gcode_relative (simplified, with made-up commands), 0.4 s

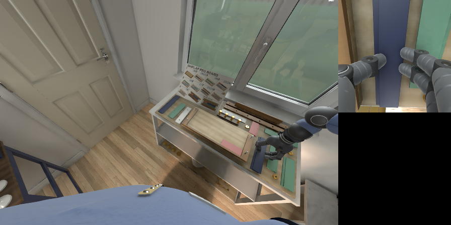R 530 -515 785, -1 0 -100, -41 -91 1, 22, tips 0 -26 177, 15 19 179, -15 19 179. Base. Camera 129 9 1505, 63 15 -76, 23 -97 -1

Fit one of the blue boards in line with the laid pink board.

G91 G1 X0.5 Y0.0 Z6.3 A0.0 B0.0 C0.0 S7.1
M100 (thumb) 0.0 9.3 -3.0
M100 (index) 0.0 -9.1 -2.4
M100 (middle) 0.0 -3.8 -2.2
